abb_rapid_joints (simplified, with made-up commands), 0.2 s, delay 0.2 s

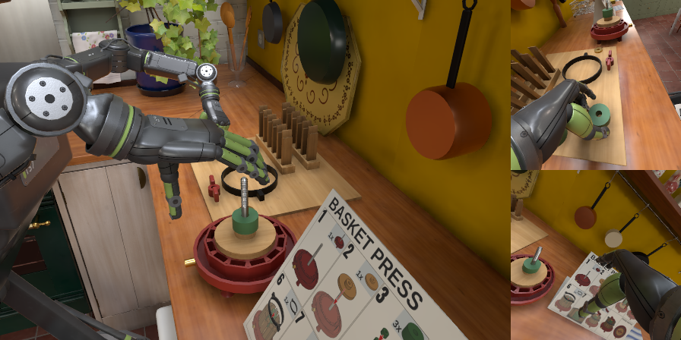R joints 116 76 -86 117 -94 61 -154, 478 -279 1223, 31 11 -94, 89 32 33, 96, tips 15 -12 123, 21 106 124, 4 106 125, -13 107 122, -28 104 102. L joints 82 80 -94 87 134 -69 -48, 394 372 964, -32 -27 -91, -64 77 0, 44, tips 15 -6 124, 15 -88 125, 7 -43 74, -10 -40 66, -22 -39 60. Torso joints 453. Base. Camera 519 -701 1502, 2 86 -51, 100 -3 -1
T_ROB_R: MoveAbsJ [115.7,76.3,-85.8,116.7,-93.9,61.4,-153.5], v10, fine, tool0;
T_ROB_R: g_MoveTo 96.0;
T_ROB_R: Set_thumb [14.9,-12.0,123.1];
T_ROB_R: Set_index [21.1,105.7,124.2];
T_ROB_R: Set_middle [4.0,106.3,125.3];
T_ROB_R: Set_ring [-12.5,106.7,121.6];
T_ROB_R: Set_little [-28.1,104.4,102.2];
T_ROB_L: MoveAbsJ [81.5,80.2,-94.1,87.1,134.2,-68.7,-48.3], v10, fine, tool0;
T_ROB_L: g_MoveTo 44.4;
T_ROB_L: Set_thumb [15.3,-6.2,124.5];
T_ROB_L: Set_index [14.7,-87.8,125.3];
T_ROB_L: Set_middle [6.6,-43.5,73.8];
T_ROB_L: Set_ring [-9.8,-39.9,66.0];
T_ROB_L: Set_little [-21.7,-38.7,59.9];
Set_torso [453.3];
Set_base [0.0,0.0,0.0];

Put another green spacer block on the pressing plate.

T_ROB_L: MoveAbsJ [78.7,79.7,-94.7,86.6,135.0,-65.9,-51.1], v60, fine, tool0;
T_ROB_L: g_MoveTo 44.5;
T_ROB_L: Set_thumb [15.3,-6.5,124.5];
T_ROB_L: Set_middle [6.6,-43.5,73.9];
T_ROB_L: Set_ring [-9.9,-40.0,65.5];
T_ROB_L: Set_little [-21.5,-38.6,59.9];
